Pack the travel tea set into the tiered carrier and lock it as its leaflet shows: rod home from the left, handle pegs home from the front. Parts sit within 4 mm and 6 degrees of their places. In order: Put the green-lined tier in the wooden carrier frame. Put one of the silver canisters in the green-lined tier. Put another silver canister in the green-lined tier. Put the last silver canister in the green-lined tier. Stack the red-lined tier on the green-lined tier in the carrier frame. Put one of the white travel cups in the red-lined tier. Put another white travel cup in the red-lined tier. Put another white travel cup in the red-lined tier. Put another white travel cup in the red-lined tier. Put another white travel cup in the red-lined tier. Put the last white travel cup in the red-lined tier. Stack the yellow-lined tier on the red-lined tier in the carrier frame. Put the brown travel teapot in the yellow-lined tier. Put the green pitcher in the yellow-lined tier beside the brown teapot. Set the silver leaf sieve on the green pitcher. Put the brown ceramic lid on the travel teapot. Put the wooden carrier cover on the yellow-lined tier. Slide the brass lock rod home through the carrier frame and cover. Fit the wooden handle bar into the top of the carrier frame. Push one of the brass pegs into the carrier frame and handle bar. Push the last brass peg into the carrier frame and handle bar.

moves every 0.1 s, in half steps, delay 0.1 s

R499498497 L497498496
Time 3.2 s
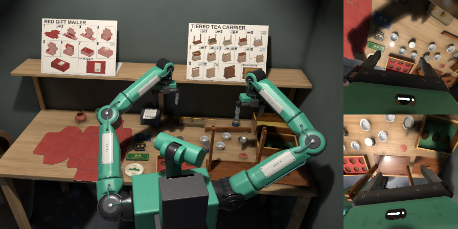C534 R593705554500600499599500516110e640688484 L490706587500600500599500516110e426692532

L488508489504500497500e473498495
L469526477507502490500e424494482
L444542461509504487500e385492465
R495496497 L425552446508504489500e369508461
L414554436502502496500e376522461
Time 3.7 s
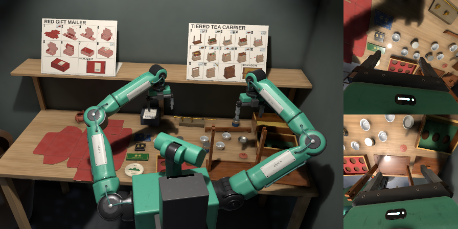C534 R592705554500600499599500516110e640688484 L478716578507599507599492513110e404691526

L406552429495500504500
L405546427494498508500
L405546427494498508500
L405550428e408534448
L406552429e406538438
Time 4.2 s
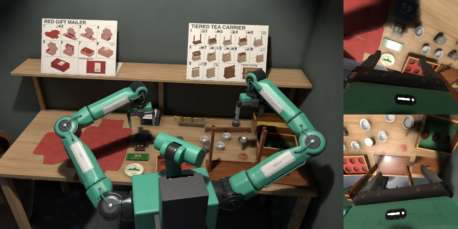C534 R593705554500600499599500516110e640688484 L455729561502600504599497514110e376699513

L408552430e411544434
L406552429497498501500e415548430
L406550429496498503500e422550426
L408548430496498503500e430550424
L425540441496500503500e445546434
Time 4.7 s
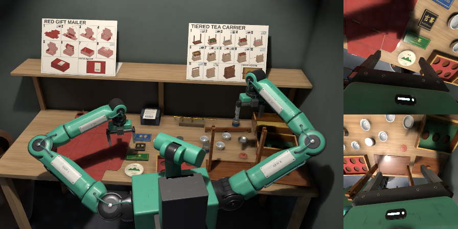C534 R592705554500600499599500516110e640688484 L431743542502600502599498516110e354712493

L444530456496500503500e464532449
L466518475
hold
L497498496
hold
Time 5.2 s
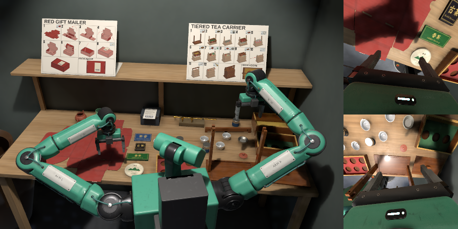C534 R592705554500600499599500516110e640688484 L423747536500600501599500516110e348717485

hold
hold
hold
L499498497
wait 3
R499496497 L501496498
R499490497e499490502 L501490498e501492503
R499480497e499480502 L499480497e501482503
R499472497e501472503 L499472497e499472502
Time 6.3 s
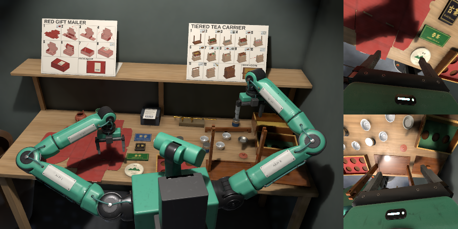C534 R592703554500600499599500516110e640686484 L423745536500600501599500516110e349715485

R499466497e501466503 L499466497e500466500
R501458498e499458502 L499458497e502460501
R501450498e496454500 L499452497e501456503
R499444497e495450502 L500446500e503454504
R499450497e496454503 L500450500e503456504
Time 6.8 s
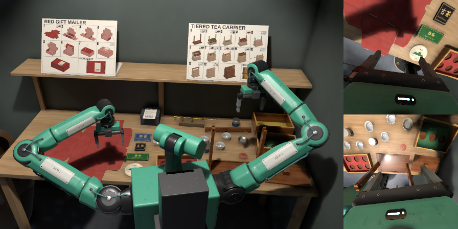C534 R592691554500600499599500516110e640675484 L423733536500600501599500516110e349704485

R499456497e499456502 L499454497e501458503
R499454497e499454502 L499454497e500456500
R499452497e499454502 L499454497e502454501
R499454497e499454502 L499456497e501456503
R501456498e499454502 L499456497e501456503
